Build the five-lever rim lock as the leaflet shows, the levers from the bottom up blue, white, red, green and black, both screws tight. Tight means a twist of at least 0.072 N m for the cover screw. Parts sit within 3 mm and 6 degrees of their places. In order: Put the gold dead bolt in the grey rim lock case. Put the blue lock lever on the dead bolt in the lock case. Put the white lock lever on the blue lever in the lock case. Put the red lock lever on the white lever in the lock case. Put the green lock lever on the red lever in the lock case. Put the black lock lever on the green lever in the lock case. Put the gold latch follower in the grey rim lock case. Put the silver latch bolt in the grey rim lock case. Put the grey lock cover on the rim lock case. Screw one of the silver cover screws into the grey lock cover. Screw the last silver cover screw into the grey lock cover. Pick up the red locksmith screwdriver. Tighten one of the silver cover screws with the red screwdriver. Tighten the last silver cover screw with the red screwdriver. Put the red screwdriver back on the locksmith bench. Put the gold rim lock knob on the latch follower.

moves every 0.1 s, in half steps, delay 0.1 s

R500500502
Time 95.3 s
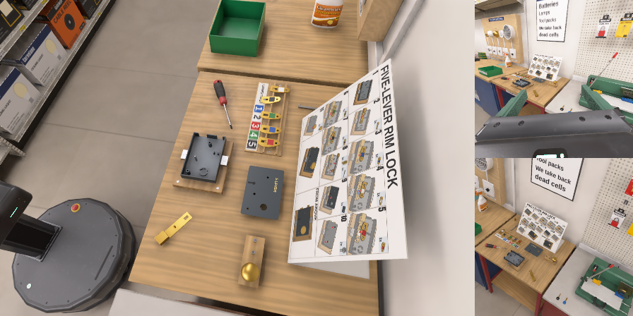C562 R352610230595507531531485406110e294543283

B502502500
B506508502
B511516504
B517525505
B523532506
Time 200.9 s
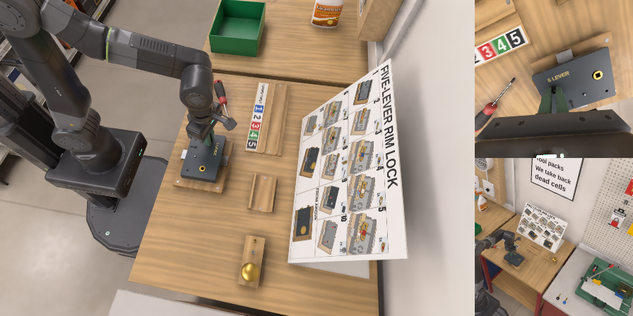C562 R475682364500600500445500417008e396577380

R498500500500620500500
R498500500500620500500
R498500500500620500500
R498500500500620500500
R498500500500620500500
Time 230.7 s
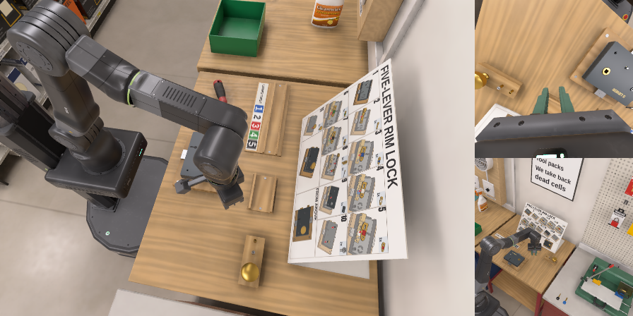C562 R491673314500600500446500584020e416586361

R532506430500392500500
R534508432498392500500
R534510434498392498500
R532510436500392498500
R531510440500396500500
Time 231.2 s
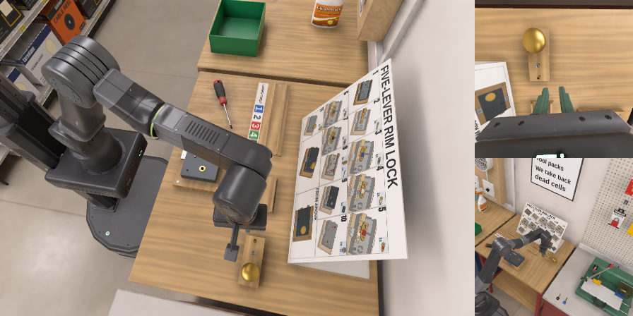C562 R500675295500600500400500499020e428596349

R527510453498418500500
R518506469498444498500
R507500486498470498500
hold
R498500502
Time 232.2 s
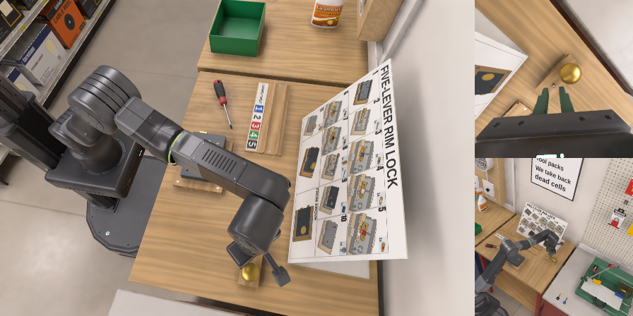C562 R506678284500600500422500438020e435605342

R500518502
R498518502
R498516502
R498512502
R498508502
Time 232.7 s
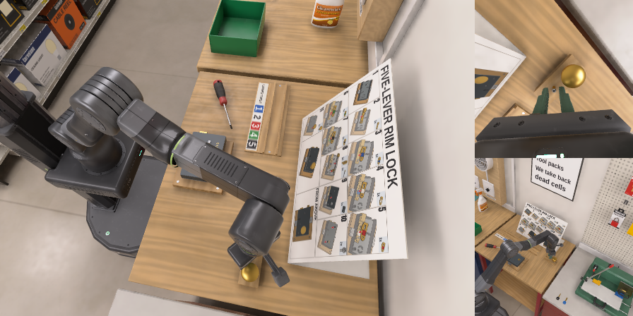C562 R506682284500600500422500438020e436605342

R498504502
hold
hold
R500498502500500500480
hold
hold
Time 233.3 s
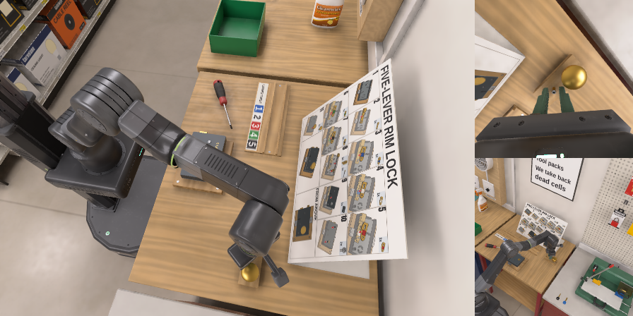C562 R506684284500600500422500438020e436606342

hold
hold
hold
hold
hold
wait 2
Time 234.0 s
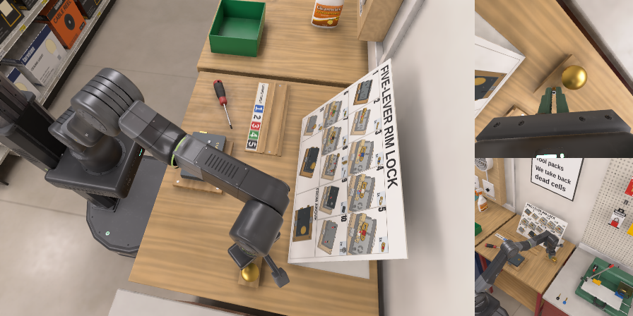C562 R507684284500600500422500438008e436606342

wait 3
R498498504
R498496506
hold
hold
R498474504
R498456504
R498460506
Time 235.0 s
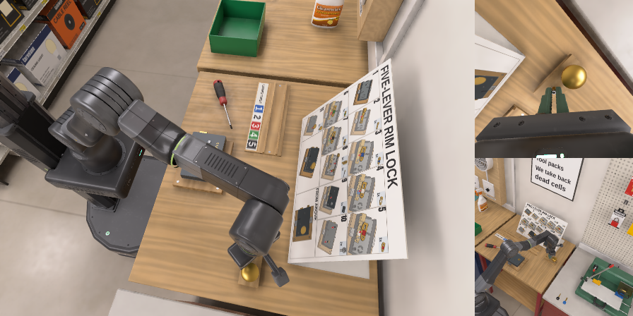C562 R506680284500600500422500438008e435604342

R493478510
R472488536500492500500
R446490567500486500500
R431490586500482500500
R427494590500480500500
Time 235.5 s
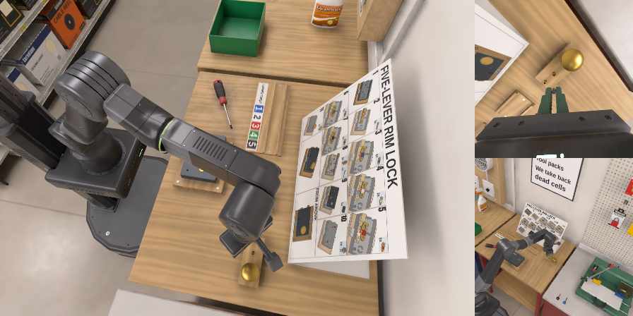C562 R501676292500600500425500434008e429597348

R427498592500480500500
R425498592500482500500
R427498594502480502500
R427498592502480502500
R427498592500480500500
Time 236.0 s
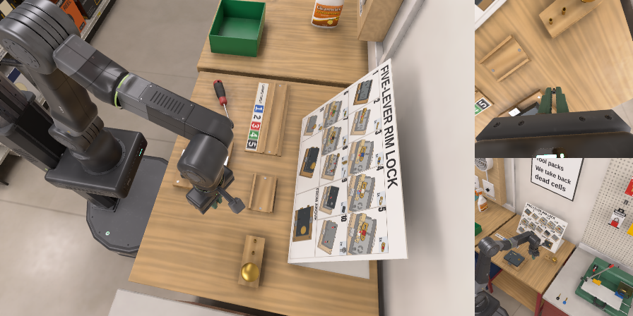C562 R481675316500600500439500421008e408582363

R425498590500482500500
R429500588500482500500
R438504579502484500500
R461510548502490500500
R485514517502496502500
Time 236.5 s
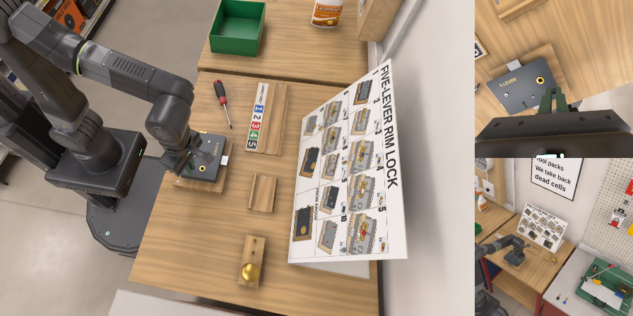C562 R462676339501600499453500412008e387575375

R498512502
R500504500
hold
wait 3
R500500500
hold
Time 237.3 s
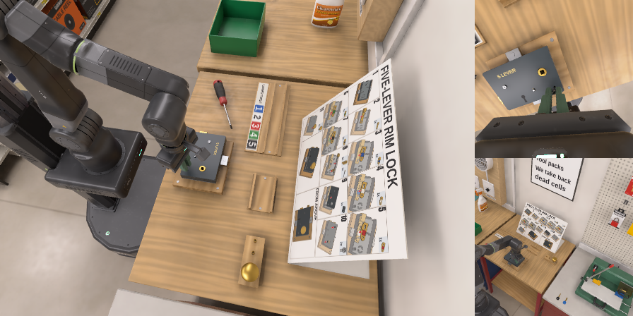C562 R460678342500600500454500411008e386575375

R500500498
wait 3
R498500500
R498502500
R498506500
R498508500
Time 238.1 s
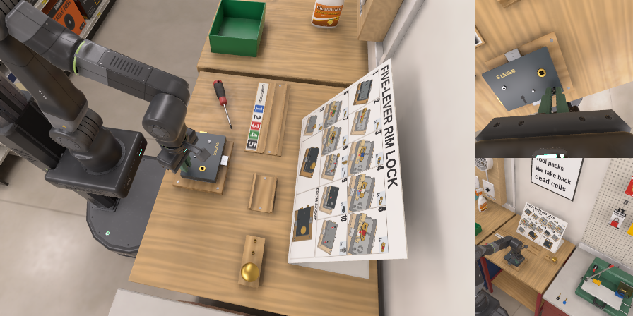C562 R460678341500600500454500411008e387575375

R498508500
R500508500
R500508500
R498508500
R498506500
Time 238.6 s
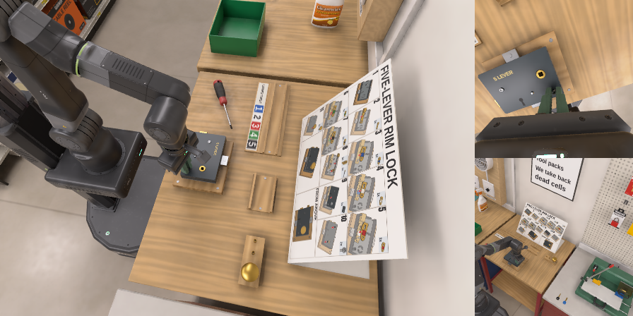C562 R460681341500600500454500411008e388575375

R498504502
hold
hold
R498500502500550500500
R498500502500600500500
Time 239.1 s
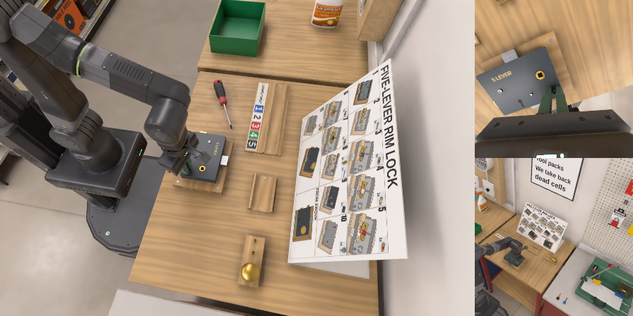C562 R460682341500600500451500413008e388575374

R498500502500618500500
R498500502500620500500
R498500502500620500500
R498500502502620500500
R498500502502620500500
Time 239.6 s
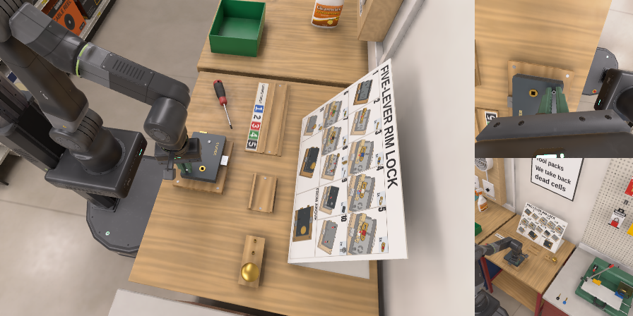C562 R460682341500600500400500504008e388575375

R498500502500620500500
R498500502500620500500
R498500502500620500500
R500500502500620500500
R500500502502620500500
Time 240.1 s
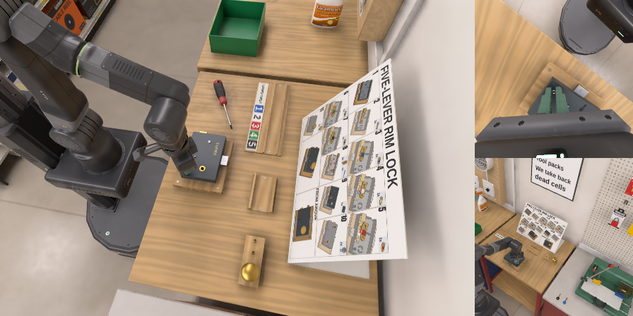C562 R460682341500600499461501592008e388575375

R500500502502620498500
R500500502500620498500
R500500502500620500500
R500500502502618500500
R500500502500618500500
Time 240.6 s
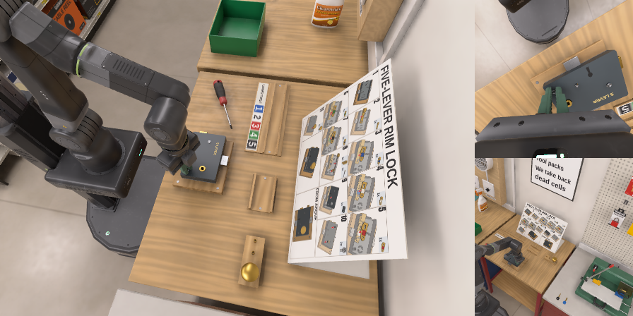C562 R460682341500600499566500575008e388575375

R498500502500620500500
R498500502500620498500
R498500502500620498500
R498500502502620500500
R498500502502620500500
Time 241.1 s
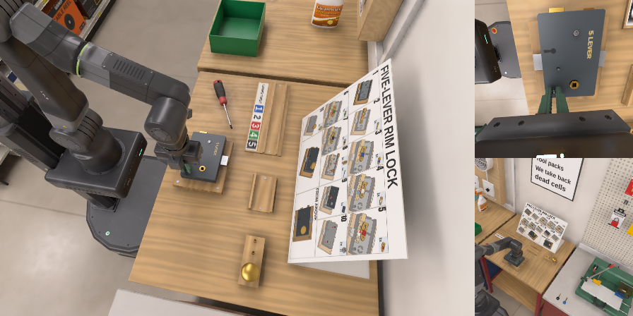C562 R460682341500600499596500474008e388575375

R498500502500620500500
R498500502500620500500
R498500502500620500500
R498500502500612500500
R498500502500570500500
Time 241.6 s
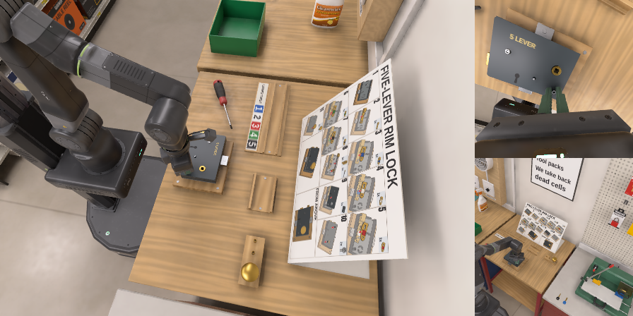C562 R460682341500600500519500402008e389575374

hold
R498498502500504500500
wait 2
R498498502500498500514
R498498502500498500506
hold
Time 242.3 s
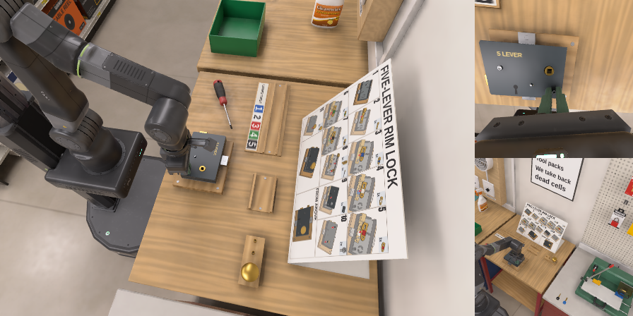C562 R460682341500600500498500400008e389575375

hold
hold
hold
R500500500500492500500
R500500500500450500500
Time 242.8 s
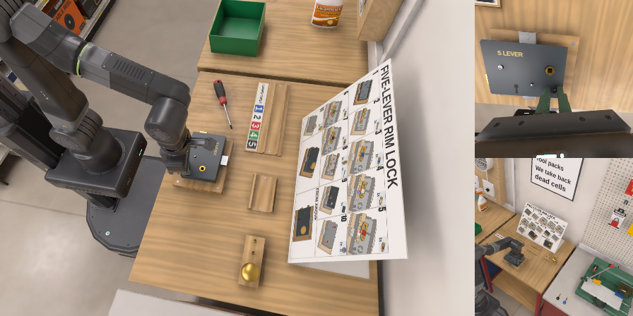C562 R460682341500600500499500400014e388575375

R498500500500406500500
R498498500500384500500
R498498500500380500500
R500500500500380500500
R500500500500380500500
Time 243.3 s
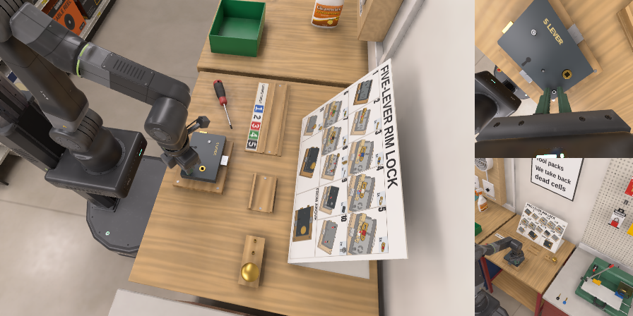C562 R460682341500600500579500438014e388575375

R500500500500380500500
R498498500500380500500
R498498500500382500500
R498498502500382500500
R500500502500380500500
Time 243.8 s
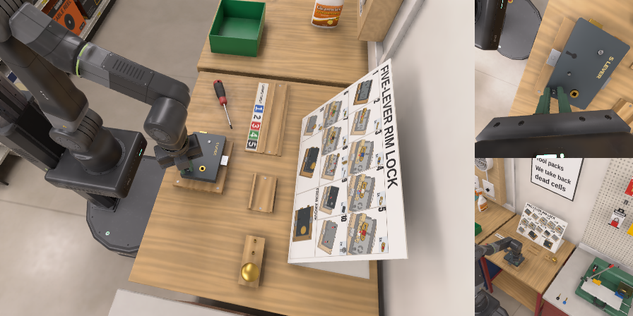C562 R460682341500600500590500543014e388575375

R500500500500380500500
R500500500500380500500
R498500500500380500500
R498500500498380500500
R498498500498380500500
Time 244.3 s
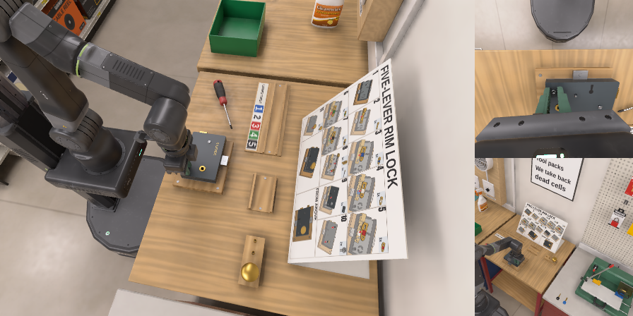C562 R460682341501600500500500600014e388575375

R500498502500380500500
R500500500500380500500
R500500500500382500500
R498498500498382500500
R498498500498380500500
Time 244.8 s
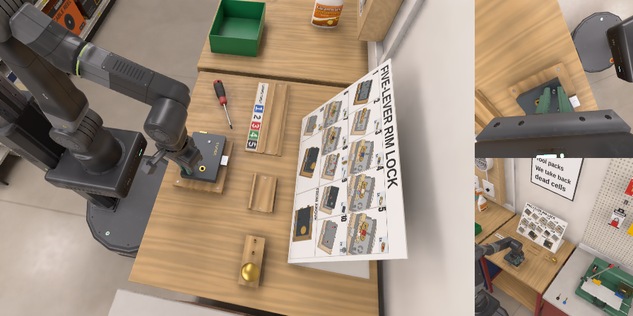C562 R460682341500600500410500544014e388575374

R498500502500380500500
R500500502500380500500
R500500500500380500500
R498498500500380500500
R498498500500388500486
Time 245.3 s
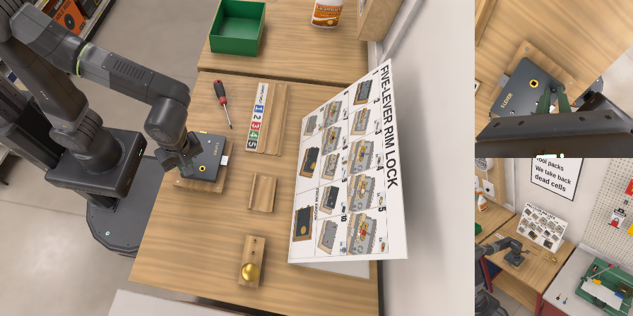C562 R460682341500600500422500437014e388575375

R498500500500430500500
R500500500
R500500500500496500500
hold
hold
